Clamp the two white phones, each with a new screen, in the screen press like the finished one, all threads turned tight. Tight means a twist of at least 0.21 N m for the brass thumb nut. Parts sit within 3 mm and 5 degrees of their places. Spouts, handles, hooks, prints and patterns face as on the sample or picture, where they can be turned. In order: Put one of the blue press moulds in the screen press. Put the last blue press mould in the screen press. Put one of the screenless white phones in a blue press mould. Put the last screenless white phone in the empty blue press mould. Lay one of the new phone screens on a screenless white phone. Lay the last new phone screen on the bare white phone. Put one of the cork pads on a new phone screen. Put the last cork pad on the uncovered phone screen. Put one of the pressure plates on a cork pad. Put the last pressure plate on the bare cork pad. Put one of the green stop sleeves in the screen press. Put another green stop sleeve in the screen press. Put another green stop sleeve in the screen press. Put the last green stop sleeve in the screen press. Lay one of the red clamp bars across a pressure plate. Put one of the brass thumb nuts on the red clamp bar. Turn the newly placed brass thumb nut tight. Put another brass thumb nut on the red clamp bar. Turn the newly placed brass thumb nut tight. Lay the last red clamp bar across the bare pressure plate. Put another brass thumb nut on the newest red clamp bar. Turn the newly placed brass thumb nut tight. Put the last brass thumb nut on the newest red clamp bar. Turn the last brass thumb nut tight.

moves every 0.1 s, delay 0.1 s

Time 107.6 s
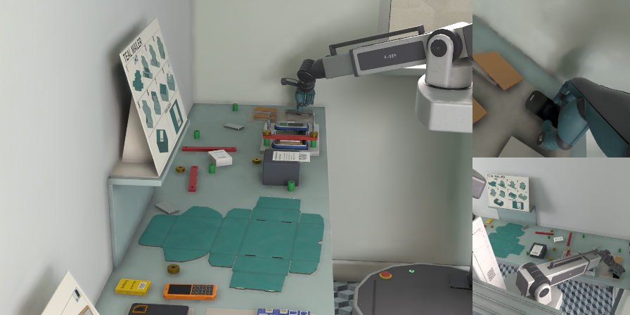C522 R561735960493600501507500600019t517521605i517575605m506535583r491530575l482531567e584678916

Rm500499496r500499496l501500496
R499499500m500499496r500499496l501500496
Rm500499496r500499496l501500496
R499499500m500499496r500499496l501500496
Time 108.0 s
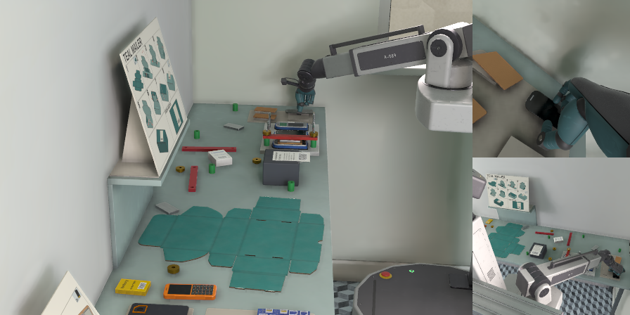C522 R561735960493600501507500600018t517521605i517575605m506533578r491529571l483531562e584678916

Rm500499496r500499496
Rm501499496r500500496l500500498
Rm501500496r500500496
hold
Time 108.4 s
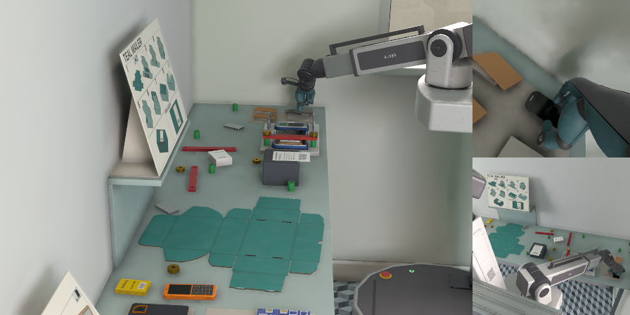C522 R561735960493600501507500600017t517521605i517575605m507532573r492529566l483531557e584677916

R499498500
R499491500m500500498r500500497l501500500
R499482499
R499470495
